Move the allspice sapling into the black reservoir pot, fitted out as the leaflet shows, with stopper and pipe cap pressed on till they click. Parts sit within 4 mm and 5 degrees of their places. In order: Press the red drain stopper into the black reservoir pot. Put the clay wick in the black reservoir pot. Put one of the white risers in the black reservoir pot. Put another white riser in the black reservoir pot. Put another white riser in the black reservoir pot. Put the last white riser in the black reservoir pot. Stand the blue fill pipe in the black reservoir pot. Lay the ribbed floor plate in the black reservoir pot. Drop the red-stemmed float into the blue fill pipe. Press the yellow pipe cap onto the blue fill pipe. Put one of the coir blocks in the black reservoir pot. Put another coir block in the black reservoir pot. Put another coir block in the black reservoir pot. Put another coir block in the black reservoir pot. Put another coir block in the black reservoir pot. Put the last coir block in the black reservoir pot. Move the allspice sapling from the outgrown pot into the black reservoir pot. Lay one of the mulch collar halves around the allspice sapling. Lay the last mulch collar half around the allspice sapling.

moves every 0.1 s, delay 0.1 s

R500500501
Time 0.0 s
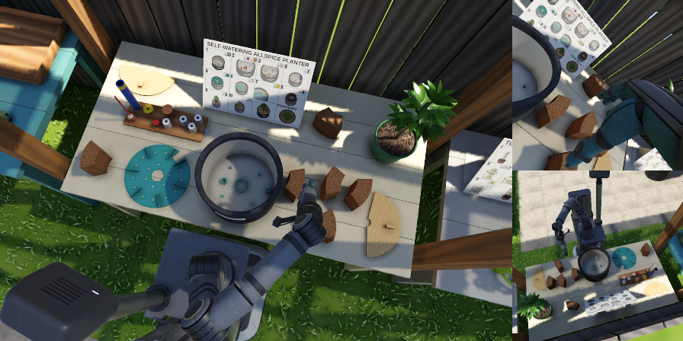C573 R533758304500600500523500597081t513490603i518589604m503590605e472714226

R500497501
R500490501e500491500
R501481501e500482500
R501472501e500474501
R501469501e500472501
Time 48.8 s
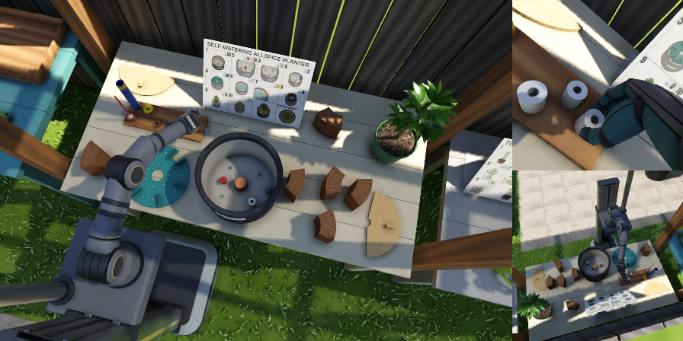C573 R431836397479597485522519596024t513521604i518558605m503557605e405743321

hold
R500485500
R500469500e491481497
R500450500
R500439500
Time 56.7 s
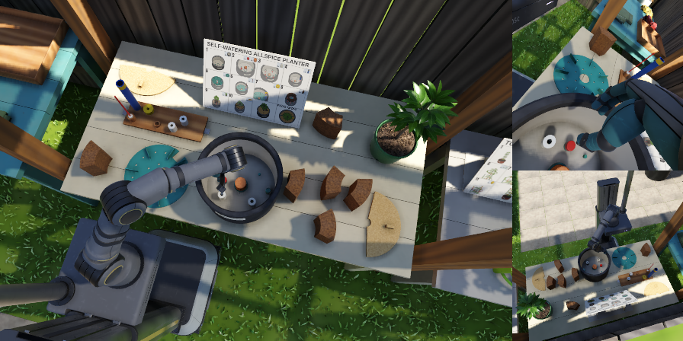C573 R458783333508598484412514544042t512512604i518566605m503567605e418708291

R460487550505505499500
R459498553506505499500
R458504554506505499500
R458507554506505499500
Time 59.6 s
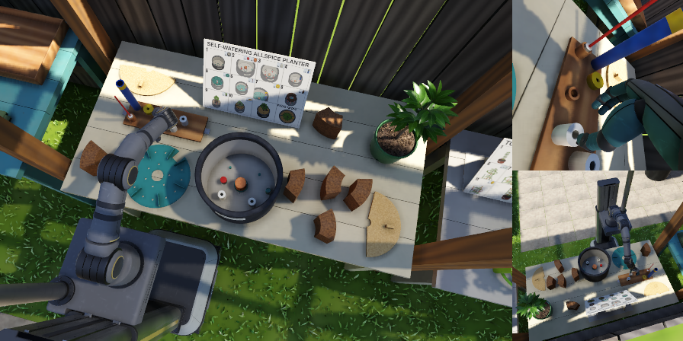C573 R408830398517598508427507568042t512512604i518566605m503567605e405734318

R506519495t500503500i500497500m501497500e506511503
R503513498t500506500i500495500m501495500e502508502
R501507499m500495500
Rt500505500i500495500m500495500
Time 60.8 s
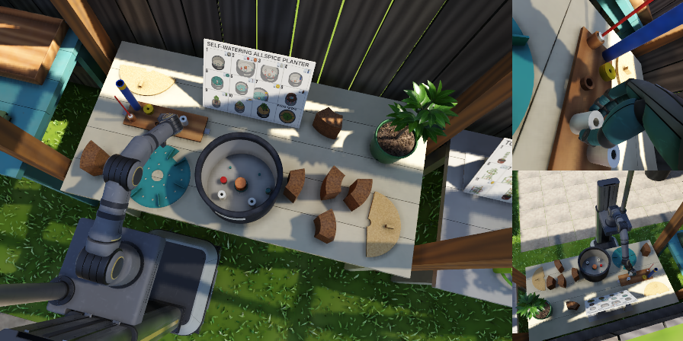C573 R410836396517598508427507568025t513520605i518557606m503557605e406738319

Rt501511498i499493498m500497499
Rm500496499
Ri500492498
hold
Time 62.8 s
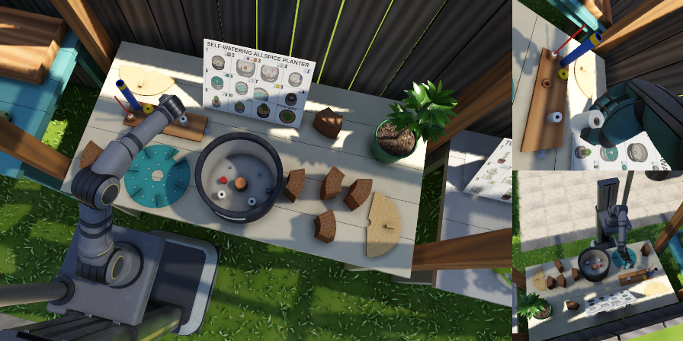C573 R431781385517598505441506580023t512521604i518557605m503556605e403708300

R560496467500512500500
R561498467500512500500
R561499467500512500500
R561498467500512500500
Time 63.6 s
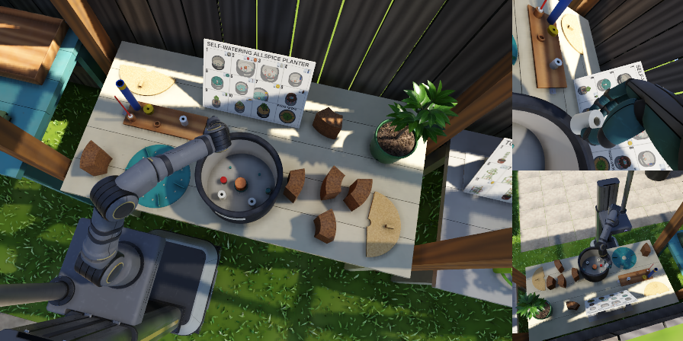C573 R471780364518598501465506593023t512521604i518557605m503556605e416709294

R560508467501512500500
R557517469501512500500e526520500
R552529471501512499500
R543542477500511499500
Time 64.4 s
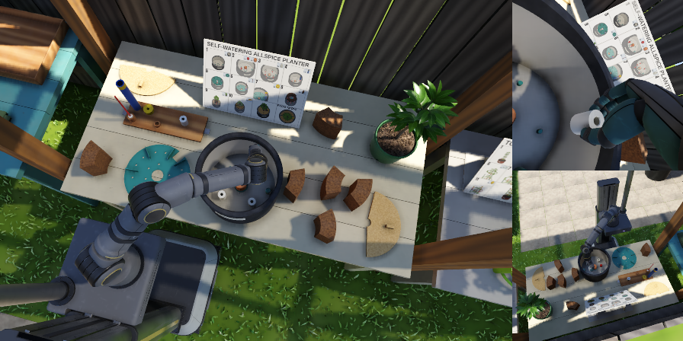C573 R500804349517598497487505599023t513521604i518557605m504556605e433724295

R502568499
R500562500
R500551500
R499535500e507521504
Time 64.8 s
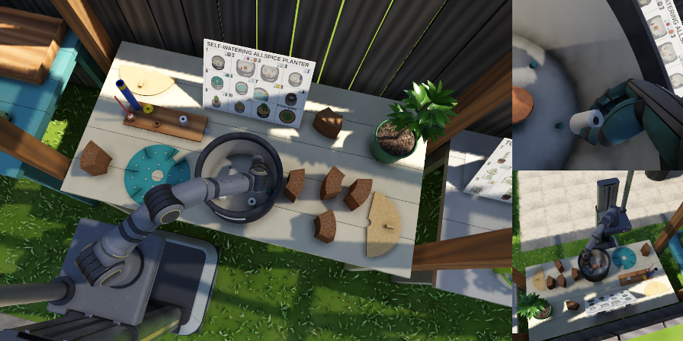C573 R500825348517598497488505599023t513521605i518557605m504556605e438735296

hold
R499507500
hold
hold
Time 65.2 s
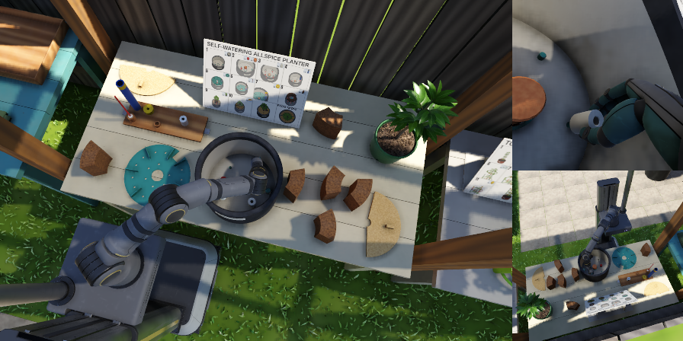C573 R500830348517598497488505599023t513521605i518557605m504556605e439738297

hold
R500501500
R500503500500500501500
R500505500499500501500
R500506500
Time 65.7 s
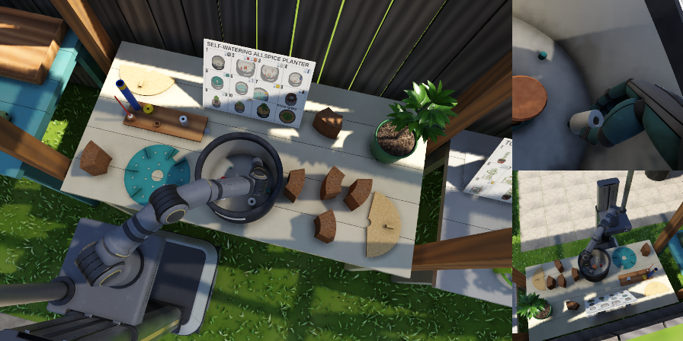C573 R500831348517599497488505599023t513521605i518557605m504556605e439739297

R500506500t500514496
R500506500
R500507500
R500507500
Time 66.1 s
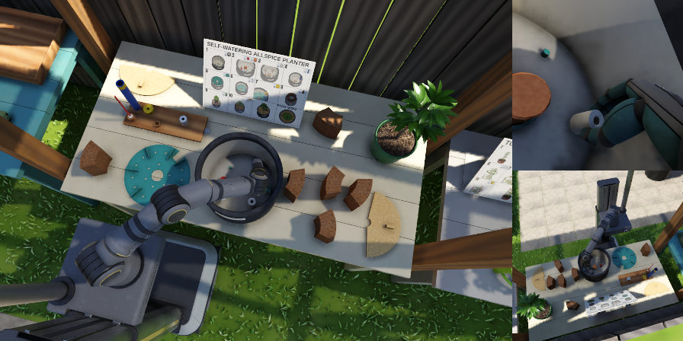C573 R500833348517599496488506599023t512521604i518557605m504556605e440740297

R500507500
R500506500
R500506500
R500506500
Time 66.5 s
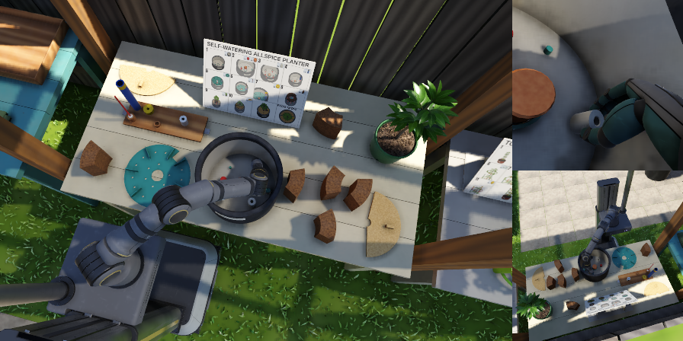C573 R500835348517599497488506599023t512521604i518557605m504556605e440742297

R500505500
R500504500
R500499500
R500499500t503514497
hold
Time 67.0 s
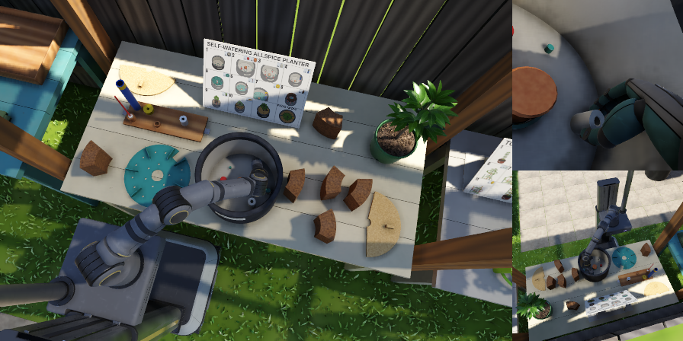C573 R500835348517599497488505599023t512521604i518556605m504556605e441742297

hold
hold
hold
Rt501509498i499494499m500498499
Rt500501500i500499500m500499500
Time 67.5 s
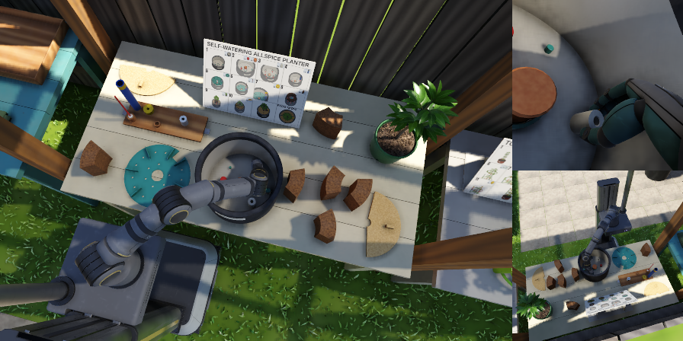C573 R500835348517599497488506599023t513521604i518556605m504556605e441742297

Rt500499500i500501500m500501500
Rt500498500i500501500m500502500
Rt500498500i500502500m500502500
Rt500498500i500502500m500503500
Rt500495500i500506500m500506500
hold
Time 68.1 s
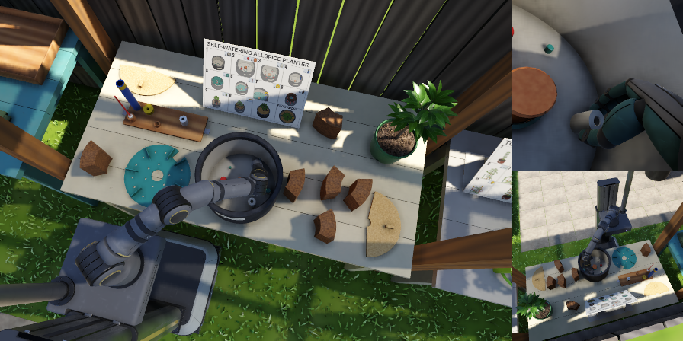C573 R500836348517599496488506599030t512518605i518560606m504560605e441742297

Rt500497500
hold
R500494500m500501500
R500480500
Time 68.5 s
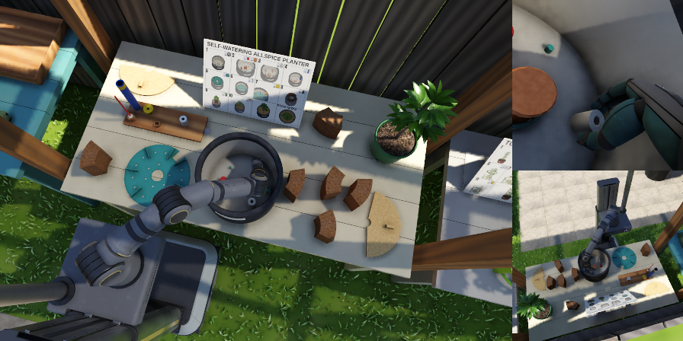C573 R500835348517599497488506599038t512514605i518564606m504564605e441742297

R500462500
R500445500
R499435500500500501500t500498500i500502500m500502500
R498430501500501502500
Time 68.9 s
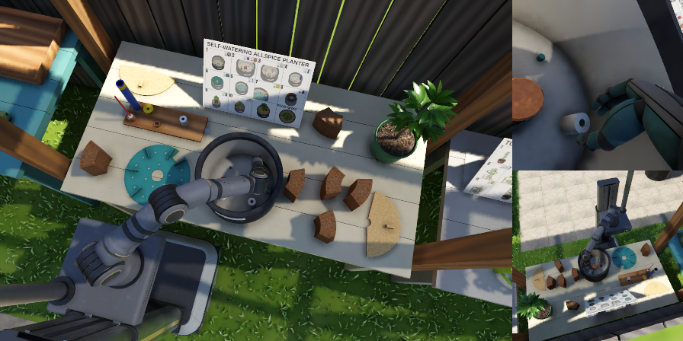C573 R500823348517599497488505599039t512514605i518565606m504565605e437732296

R493430502499502503500
R485432505499503504500
R474438508499504506500
R460448513499505508500e467466500
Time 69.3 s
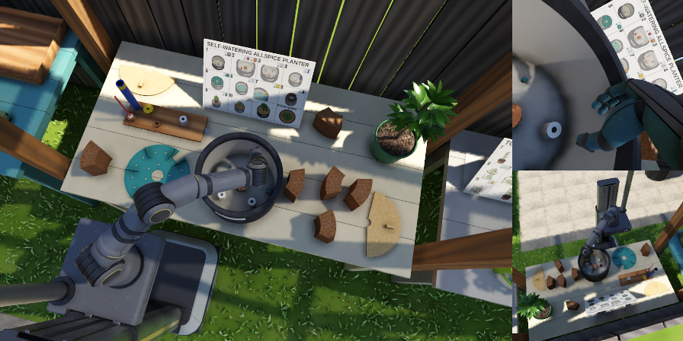C573 R497800349514599496490505599042t512512605i518566606m504567605e430720294

R449462516499506509500e463468501
R440476519499507509500
R436487521499507509500
R435495524499507510500
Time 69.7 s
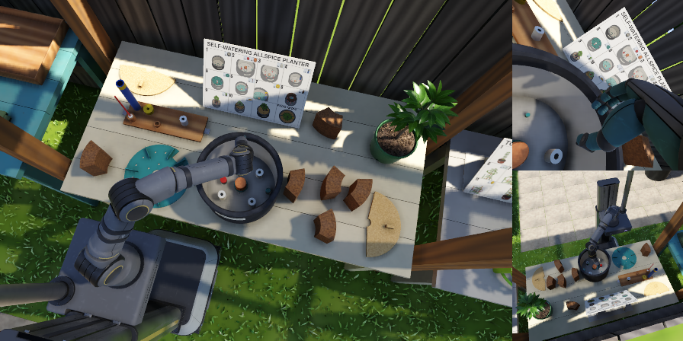C573 R480788354504600494497506600042t512512605i518566606m504567605e418710294

R436499528499506510500
R438501532500506510500
R441502537500507510500
R444501542500507509500
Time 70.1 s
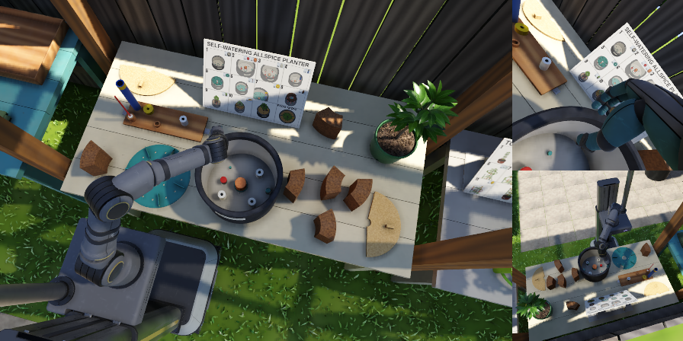C573 R459787363493600494504506600042t512512605i518566606m504567605e409706294

R448502547500507509500
R452502551501506509500
R456503554501507509500
R459507556502507509500
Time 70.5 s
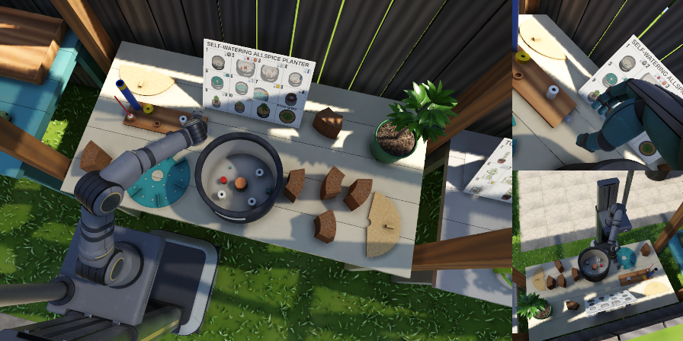C573 R441788378482598495511507599042t512512605i518566606m504567605e404709300

R462514555502507509500
R465526552502507509500e494533531
R470539545502506509500e497537530
R478552534502506508500e502540527
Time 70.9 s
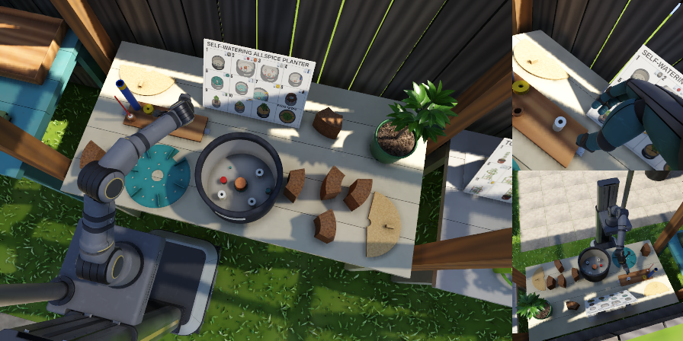C573 R428793396472596498518508598042t512512605i518566606m504567605e402719310

R486562523502505506500e507540522
R493567512e511539518
R498565506502502502500e513537514
R500555502
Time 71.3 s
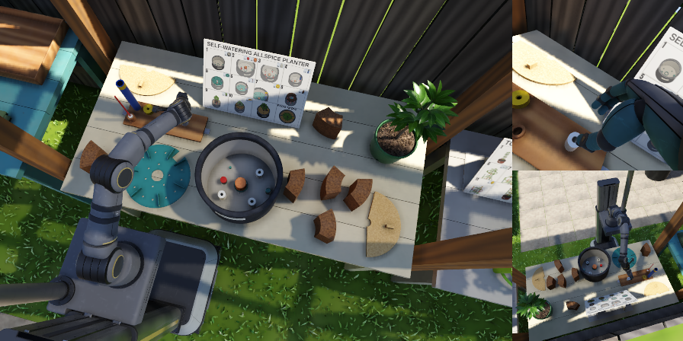C573 R422813404465594500522508597042t512512605i518566606m504567605e404732317

R501541500
R501523499
hold
hold
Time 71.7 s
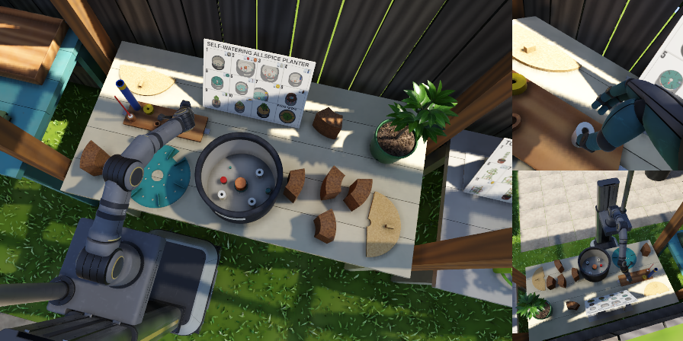C573 R422826404465594501523507597042t512512605i518566606m504567605e407738319

hold
R500500500
R500501500
R500508500
R501518500
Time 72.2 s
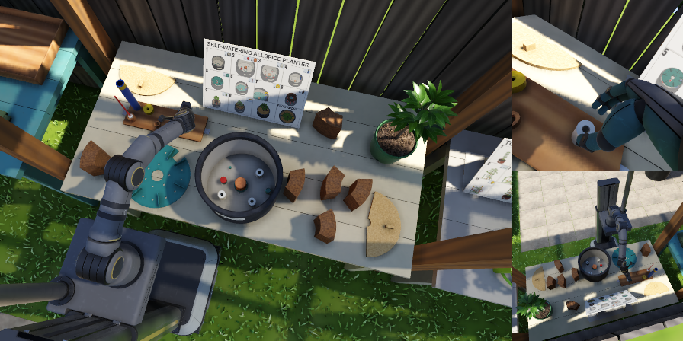C573 R422827404465594502523507597042t512512605i518566606m504567605e407738319

R501524500
R501524500t500502500i500498500m500498500
R501518500t500506500i500495500m500495500
R501511499i500495500
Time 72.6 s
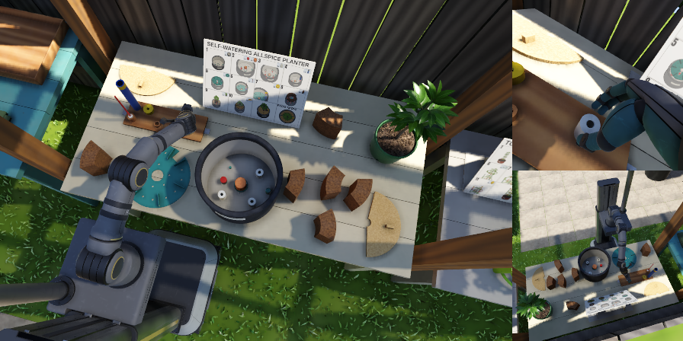C573 R422834404465594501523507597041t512513605i518566606m504566605e409744320

Rt500505500i500494500m500495500
Rt500505500i500494500m500495500
Rt500504500i500494500m500495500
Rt500505500i500494500m500495500
